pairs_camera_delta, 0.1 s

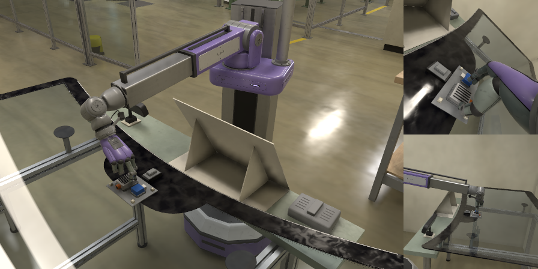R -246 126 1143, 0 85 52, 73 36 -58, 56, tips 16 10 122, 23 81 123, 7 82 123, -8 29 73, -17 31 63. Base. Camera 808, 1 -85 -53

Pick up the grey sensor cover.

position x=+3 y=-1 z=-2 grip=+2 thumb thumb_x=-1 thumb_y=-1 thumb_z=+0 index index_x=+0 index_y=+5 index_z=+0 middle middle_x=+0 middle_y=+4 middle_z=+0 ring ring_x=+0 ring_y=+1 ring_z=+3 little little_x=+0 little_y=+0 little_z=+4 | base forward=+0 left=+0 turn_left=+0.0
